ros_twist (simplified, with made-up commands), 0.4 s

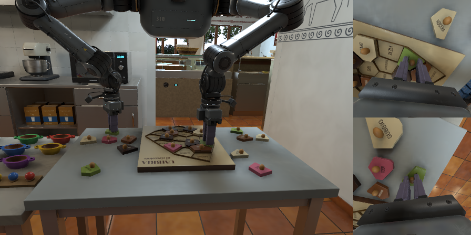R 205 -275 27, 0 0 -100, -88 -47 0, 14. L 391 95 47, 0 0 -100, 99 11 0, 24. Base. Camera 1106 -99 349, -95 10 -29, 10 99 3

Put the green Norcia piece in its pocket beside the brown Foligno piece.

right_twist: {linear: {x: 0.002, y: 0.003, z: 0.029}, angular: {x: 0.00, y: 0.00, z: 0.00}}
right_gripper: {position: 0.011}
left_twist: {linear: {x: 0.002, y: 0.001, z: 0.016}, angular: {x: 0.00, y: 0.00, z: 0.00}}
left_gripper: {position: 0.033}
cmd_vel: {linear: {x: 0.000, y: 0.000}, angular: {z: 0.000}}
